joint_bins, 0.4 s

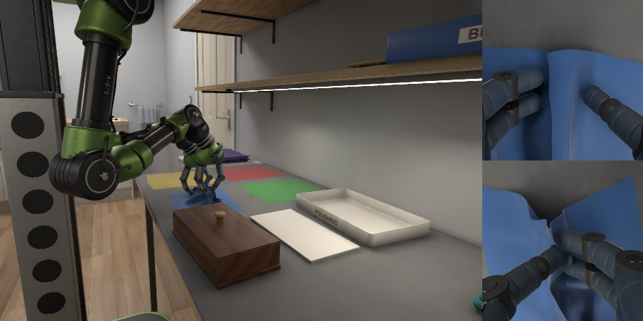R joints -36 -22 134 -24 -79 -145, 332 -89 865, 0 0 -100, -100 3 0, 0, tips 0 -4 145, 12 6 147, -12 7 145. L joints -37 -22 126 -23 -71 -144, 338 79 820, 0 0 -100, 100 -3 0, 32, tips 0 25 146, 12 -24 147, -12 -24 147. Torso joints 617. Base. Camera 24 -955 1147, 43 88 -20, 90 -43 1

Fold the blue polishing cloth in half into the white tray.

128 128 128 128 128 128 0 128 128 128 128 128 128 128 128 128 128 128 128 128 128 128 37 128 123 128 128 133 128 128 133 128 128 128 128 128
